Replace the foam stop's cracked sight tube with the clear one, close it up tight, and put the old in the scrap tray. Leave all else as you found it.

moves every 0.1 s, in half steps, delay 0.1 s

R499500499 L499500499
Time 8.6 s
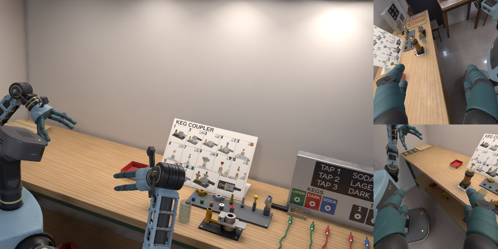C519 R473648516459550576589506544112t519434631i519566631m481566631r481434631e483689443 L387649603575561474450528418112t519566631i519434631m481434631r481566631e303679609

R499498499 L499498499
R499492499e500494500 L499492499e500492500
R499484499e500486500 L499484499e500484500
R497474497e500476500 L497476497e501476501
R497466497e500468500 L497466497e501468501
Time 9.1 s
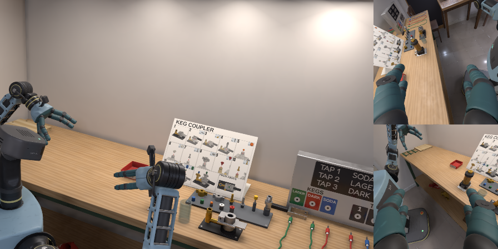C519 R473647516459550576589506544112t519434631i519566631m481566631r481434631e484688443 L387648603575561474450528418112t519566631i519434631m481434631r481566631e303678608

R500458497e500458500 L499458499e501458501
R500448497e500450500 L499448499e500448500
R499440499e500442500 L500440497e497438497
R499432499e500434503 L500432497e495428493
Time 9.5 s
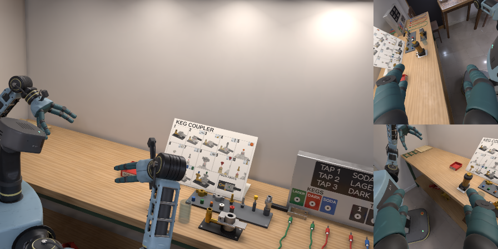C519 R473640516459550576589506544112t519434631i519566631m481566631r481434631e484682443 L387642603575561474450527418112t519566631i519434631m481434631r481566631e303672608

R499426499e502430507 L500426497e494420489
R499428499e500432506 L499428499e497424492
R499434499e500438506 L499432499e497430492
R499444499e501446501 L499444499e499444499
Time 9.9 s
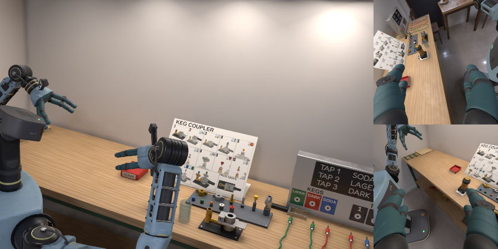C519 R473629516459550576589506544112t519434631i519566631m481566631r481434631e484672444 L387631603575561474450527418112t519566631i519434631m481434631r481566631e302661607

R499444499e501446501 L499442499e499444499
R499442499e500444500 L497440497e500442500
R497442497e500444500 L499442499e500442500
R497442497e500444500 L497444497e501446501
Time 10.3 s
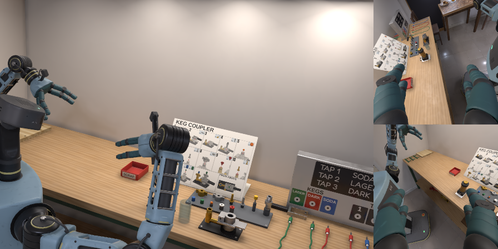C519 R473619516459550576589506544112t519434631i519566631m481566631r481434631e484661444 L387621603575561474450527418112t519566631i519434631m481434631r481566631e302649607

R497444497e500446500 L499446499e500446500
R499446499e500446500 L499446499e500446500
R499446499e500446500 L499444499e500444500
R500444497e500446500 L498444496e501444501
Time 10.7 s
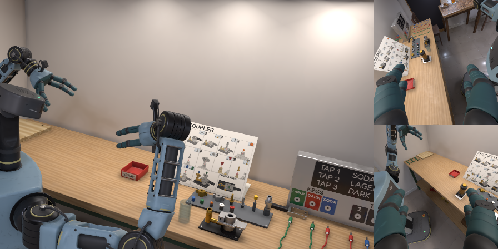C519 R473612516459550576589506544112t519434631i519566631m481566631r481434631e484655444 L387614603575561474450527418112t519566631i519434631m481434631r481566631e302643607

R500444497e500444500 L498444496e500444500
R498442496e500444500 L498444496e500444500
R497442497e500444500 L499442499e500444500
R497442497e500444500 L499442499e500442500
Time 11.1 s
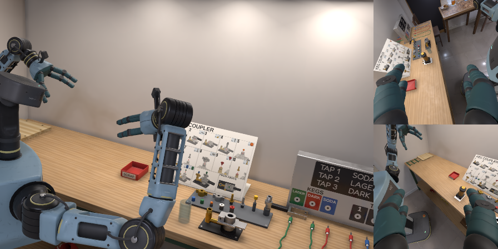C519 R473603516459550576589506544112t519434631i519566631m481566631r481434631e484644444 L387604603575561474450528418112t519566631i519434631m481434631r481566631e302633607

R499444499e500444500 L499442499e501444501
R499446499e500446500 L499446499e500448503
R499444499e500444500 L499444499e501446501
R499446499e500446500 L499446499e500448500
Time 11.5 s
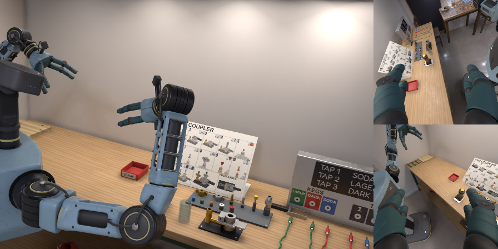C519 R473595516459550576589506544112t519434631i519566631m481566631r481434631e484638444 L387597603575561474450528418112t519566631i519434631m481434631r481566631e302626607

R497448497e500450500 L497448497e501450501
R497450497e500450500 L497448497e500450500
R497448497e500450500 L497448497e499448499
R499446499e500448500 L497446497e500446500
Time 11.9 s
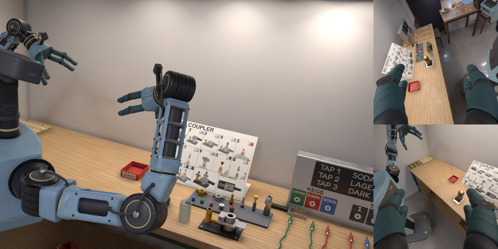C519 R473587516459550576589506544112t519434631i519566631m481566631r481434631e484630444 L387589603575561474450528418112t519566631i519434631m481434631r481566631e302618607

R499446499e500446500 L500446497e501448501
R499446499e500448500 L500448497e500446500
R499446499e500446500 L499446499e500446500
R500444497e501444501 L497442497e499442499
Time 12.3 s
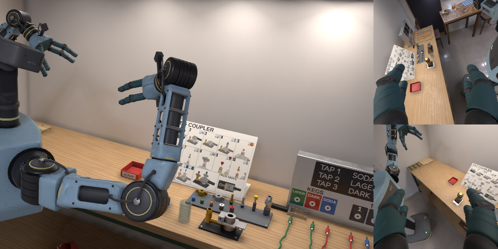C519 R473579516459550576589506544112t519434631i519566631m481566631r481434631e484622444 L387581603575561474450527418112t519566631i519434631m481434631r481566631e302610607

R498442496e500444500 L497442497e501444501
R497446497e500446500 L497446497e501446501
R497446497e500448500 L499448499e501448501
R499446499e500448500 L499446499e500446500
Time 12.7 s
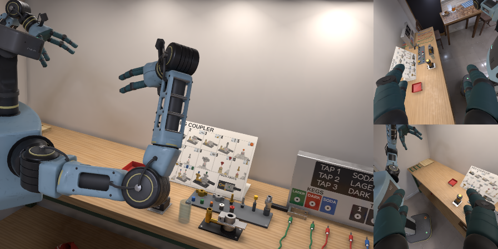C519 R473571516459550576589506544112t519434631i519566631m481566631r481434631e484613444 L387573603575561474450528418112t519566631i519434631m481434631r481566631e302602607

R499444499e500446500 L499446499e500446500
R499446499e500446500 L497446497e500446500
R497444497e500446500 L498444496e500444500
R497444497e500444500 L498442496e500444500
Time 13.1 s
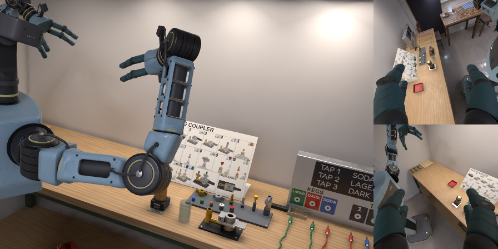C519 R474563516459550576589506544112t519434631i519566631m481566631r481434631e484605444 L387565603575561474450528418112t519566631i519434631m481434631r481566631e302594607

R497444497e500446500 L499444499e501444501
R498450496e500450497 L499450499e503454505
R498458496e498454493 L499458499e508466512
R499466499e498464493 L497468497e508474512
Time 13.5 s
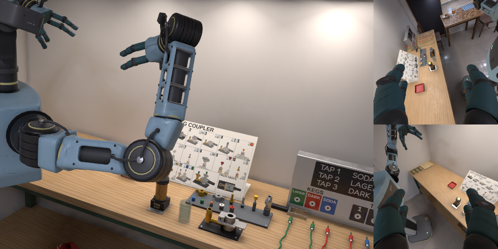C519 R473555516459550576589506544112t519434631i519566631m481566631r481434631e484597444 L387556603575561474450528418112t519566631i519434631m481434631r481566631e302586607

R499476499e498474496 L497476497e505484510
Le500488503
hold
hold
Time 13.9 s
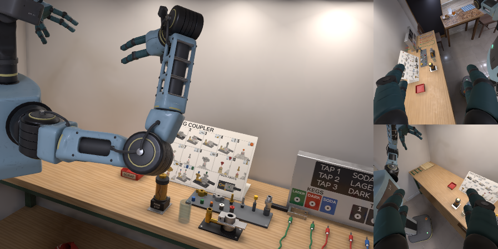C519 R474552516459550576589506544112t519434631i519566631m481566631r481434631e483592443 L387553603575561474450527418112t519566631i519434631m481434631r481566631e303583609

hold
hold
E500502
E497519
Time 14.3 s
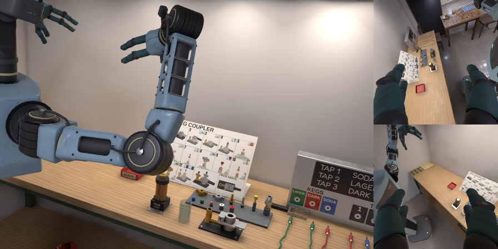C519 R474551516459550576589506544112t519434631i519566631m481566631r481434631e483592442 L387553603575561474450528418112t519566631i519434631m481434631r481566631e303582609

E492548
E487578
E484595
E485590
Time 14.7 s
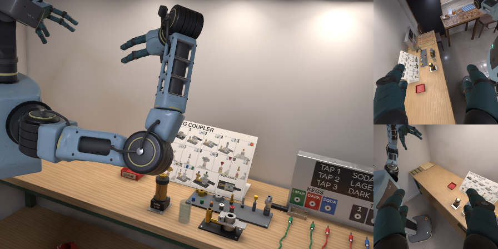C519 R474551516459550576589506544112t519434631i519566631m481566631r481434631e483592443 L387553603575561474450528418112t519566631i519434631m481434631r481566631e303582609

E489564
hold
hold
hold
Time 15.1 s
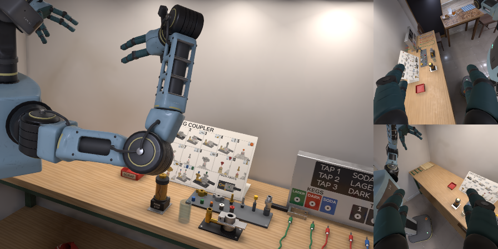C519 R474551516459550576589506544112t519434631i519566631m481566631r481434631e483592443 L387553603575561474450528418112t519566631i519434631m481434631r481566631e303582609

hold
hold
hold
hold
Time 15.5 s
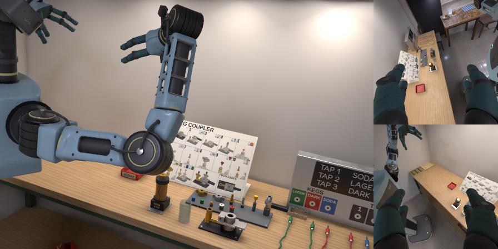C519 R474551516459550576589506544112t519434631i519566631m481566631r481434631e483592443 L387553603575561474450528418112t519566631i519434631m481434631r481566631e303582609

B504500503
B513499509
B524499518
B534499525
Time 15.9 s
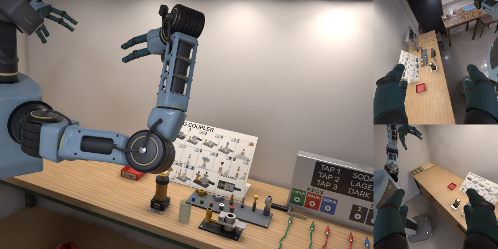C519 R475551520457550575588506546112t519434631i519566631m481566631r481434631e489592448 L386552604576561476452528417112t519566631i519434631m481434631r481566631e304582610

B543499531
B550498536
B554499540
B555499541
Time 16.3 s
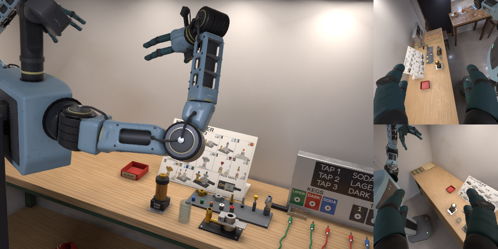C519 R489551540451550571584506554112t519434631i519566631m481566631r481434631e504592465 L393553617577561483459528413112t519566631i519434631m481434631r481566631e308582613

B555499541
B552499539
B547499535
B540499529
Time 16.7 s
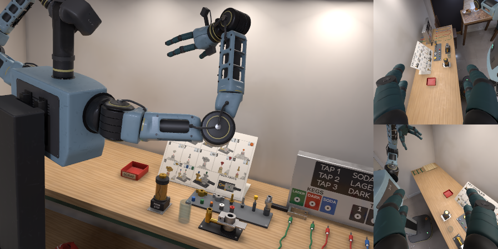C519 R501551567443550565577507563112t519434631i519566631m481566631r481434631e525592494 L397553632579561492469527409112t519566631i519434631m481434631r481566631e314582618

B531499523
B521499516
B510499508
hold
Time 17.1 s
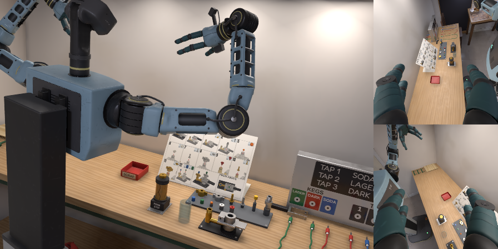C519 R507551583439550561573507568112t519434631i519566631m481566631r481434631e536592513 L399553641579561496475527407112t519566631i519434631m481434631r481566631e316582622

hold
hold
hold
hold
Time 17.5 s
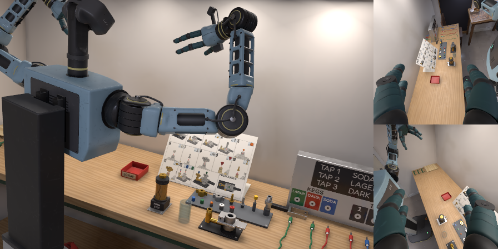C519 R506551581439550562573506568112t519434631i519566631m481566631r481434631e537592514 L398552639579561497475528407112t519566631i519434631m481434631r481566631e317582622

hold
hold
hold
hold
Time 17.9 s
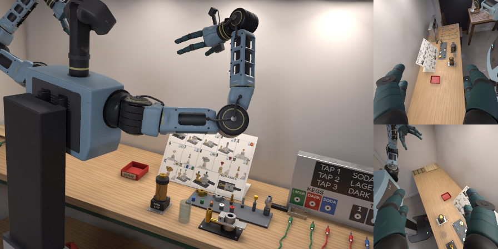C519 R507551582439550561573507568112t519434631i519566631m481566631r481434631e537592514 L399553641579561497475527407112t519566631i519434631m481434631r481566631e317582622

hold
hold
hold
hold
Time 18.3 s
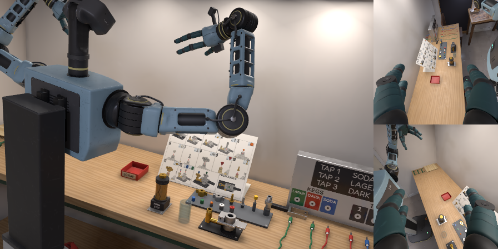C519 R506551582439550561573506568112t519434631i519566631m481566631r481434631e537592514 L399553640579561497475528407112t519566631i519434631m481434631r481566631e317582622

Le493490483
Le488480469
R502510496500502500500t500511500i500490500m500490500r500510500 L505494496498502494500t500489500i500511500m500511500r500489500e489480471
R510532500498506497500t500512500i500488500m500488500r500512500 L522484499490508480500t500488500i500512500m500512500r500488500e499500498
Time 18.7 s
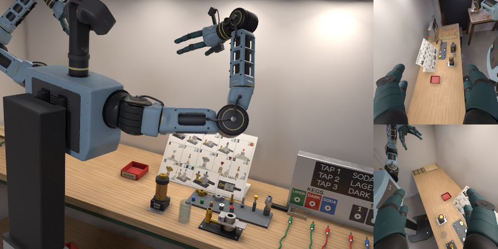C519 R506551582439550561573506568112t519434631i519566631m481566631r481434631e537592514 L399553640579561497475527407112t519566631i519434631m481434631r481566631e316581620

R522564509495512496500t500511500i500489500m500489500r500511500 L542468504480516463500t500489500i500512500m500512500r500488500e512522531
R535598517491518494500t500510499i500490499m500490499r500510499 L564452513470524445500t500489500i500511500m500511500r500489500e527540557
R544624522488524494500t500511500i500489500m500489500r500511500 L577436523459526431500t500489500i500511500m500511500r500489500e534550567
R549640523487526492500t500503500i500495500m500495500r500505500 L579424534450526422500t500489500i500511500m500511500r500489500e548564579
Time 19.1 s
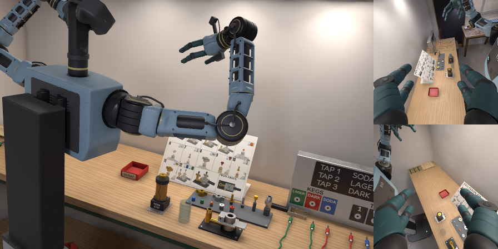C519 R510561584444553564578507563086t519449631i519552631m481552631r481448631e537595509 L405548641588544484472523407086t519551631i519448631m481448631r481552631e317582622

R551648522487528489500t500517500i500473499m500473499r500527499 L578416545442520418500t500489500i500511500m500511500r500489500
R551652519487528489500t500503500i500496500m500496500r500504500 L574414560435516419500t500489500i500511500m500511500r500489500
R553654521487528489500t500520498i500472496m500472496r500528496 L572420578430510422500t500489500i500511500m500511500r500489500
R553654521486528491500t500495499i500508499m500508499r500492499 L572430598424506427500t500490500i500511500m500511500r500489500
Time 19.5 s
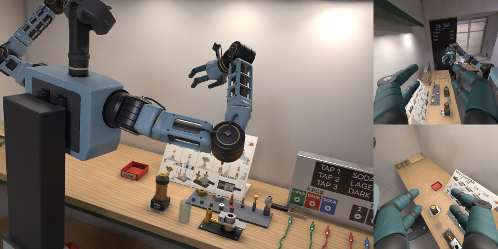C519 R518584588456559568586507550060t519461631i519537632m481537632r481463632e534601495 L417535647595499467468508406060t519537631i519461632m481461632r481539632e324592634

R552656524486528491500t500494500 L577450615419500433500t500495500i500505500m500505500r500495500
R552656524486530491500 L583472630413496440500t500496500i500505500m500505500r500495500e587576548
R554656523486530491500i500508500m500508500r500492500 L589496635411492449500t500496499i500505499m500505499r500495499e588568539
R554654523486530491500 L595522636410488462500t500489497i500516496m500516496r500484496
